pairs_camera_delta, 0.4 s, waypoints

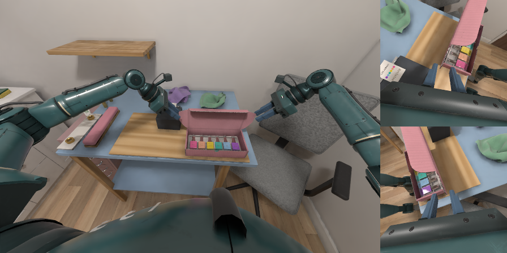R 288 -45 552, -60 46 66, 22 -70 68, 30. L -58 -55 563, 61 48 63, 14 71 -69, 30. Base. Camera 512, 0 -71 -70

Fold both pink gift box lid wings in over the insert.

R: position x=-17 y=+14 z=+16 rotation rx=+0.4 ry=+4.1 rz=+2.7 grip=-21 | L: position x=+17 y=+16 z=+14 rotation rx=+0.3 ry=-4.1 rz=-2.7 grip=-21 | base forward=+0 left=+0 turn_left=+0.0
